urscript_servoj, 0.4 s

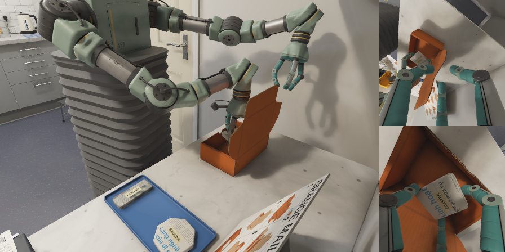R joints 54 -6 -54 65 86 -130 15, 533 53 88, 0 0 -100, 9 100 0, 91, tips 0 -58 147, 44 25 147, -46 26 147. L joints 76 16 -33 39 113 -140 -68, 650 205 252, -9 -33 -94, 70 65 -29, 37, tips 0 26 146, 23 -13 147, -23 -13 147. Torso joints 396. Base. Camera 727 -672 538, -42 76 -49, 88 48 -1
servoj([0.9475, -0.0987, -0.9385, 1.1426, 1.5078, -2.2654, 0.2540]) # right
rq_move(91) # right
set_thumb([0.000, -0.058, 0.147]) # right
set_index([0.044, 0.025, 0.147]) # right
set_middle([-0.046, 0.026, 0.147]) # right
servoj([1.3220, 0.2710, -0.5822, 0.6805, 1.9655, -2.4355, -1.1812]) # left
rq_move(189) # left
set_thumb([0.000, 0.026, 0.146]) # left
set_index([0.023, -0.013, 0.147]) # left
set_middle([-0.023, -0.013, 0.147]) # left
set_torso([0.396])
set_base([0.000, 0.000, 0.0000])

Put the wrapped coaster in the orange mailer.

servoj([0.8879, -0.1254, -0.9665, 0.9761, 1.2947, -1.9971, 0.0240]) # right
rq_move(118) # right
set_thumb([0.000, -0.048, 0.147]) # right
set_index([0.033, 0.018, 0.146]) # right
set_middle([-0.033, 0.016, 0.146]) # right
servoj([1.3216, 0.2712, -0.5825, 0.6817, 1.9663, -2.4361, -1.1800]) # left
rq_move(188) # left
set_thumb([0.000, 0.027, 0.146]) # left
set_middle([-0.024, -0.013, 0.147]) # left
set_base([0.000, 0.000, 0.0005])
